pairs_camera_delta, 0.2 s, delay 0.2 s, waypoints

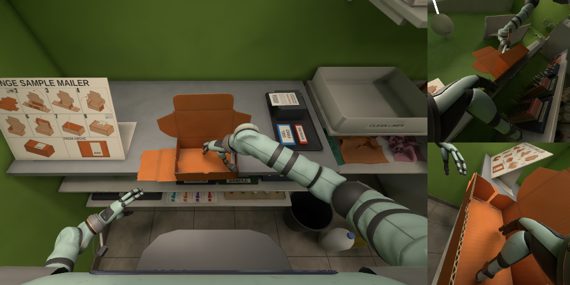R 7 58 710, 0 57 82, -84 -44 31, 81, tips 13 -10 103, 17 89 104, 3 89 105. L -285 220 698, 48 -2 88, -48 83 29, 81, tips 13 11 103, 18 -89 104, 4 -90 105. Base. Head 0 54. Camera 1526, 0 -57 -82

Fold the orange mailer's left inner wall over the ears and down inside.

R: position x=+0 y=+8 z=+18 thumb thumb_x=+0 thumb_y=+0 thumb_z=+0 index index_x=+0 index_y=-1 index_z=+0 middle middle_x=+0 middle_y=+0 middle_z=+0 | L: position x=+0 y=-19 z=+25 rotation rx=-0.5 ry=-0.1 rz=+0.6 grip=-1 thumb thumb_x=+1 thumb_y=+0 thumb_z=+0 index index_x=+0 index_y=+0 index_z=+0 middle middle_x=+0 middle_y=+0 middle_z=+0 | base forward=+0 left=+0 turn_left=+0.0 | head pan=+0.2 tilt=-0.1
